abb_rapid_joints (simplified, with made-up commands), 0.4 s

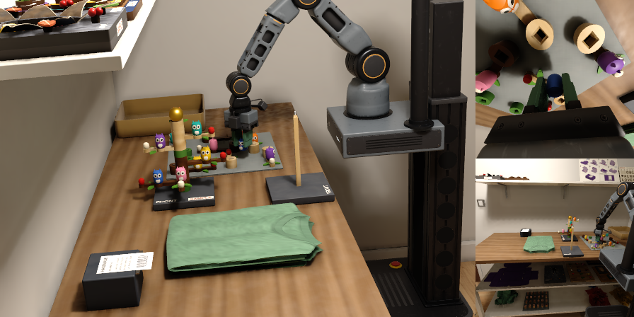R joints -10 33 112 1 34 -44, 477 76 885, 0 1 -100, -80 60 0, 26. Torso joints 524. Base. Camera 524 2159 1594, -1 -94 -34, -100 4 -8
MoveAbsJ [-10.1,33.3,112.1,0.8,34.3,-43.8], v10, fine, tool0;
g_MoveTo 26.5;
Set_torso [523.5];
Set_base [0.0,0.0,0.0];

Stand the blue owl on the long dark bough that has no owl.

MoveAbsJ [-2.3,33.0,110.7,0.1,36.1,-6.7], v200, fine, tool0;
g_MoveTo 17.3;
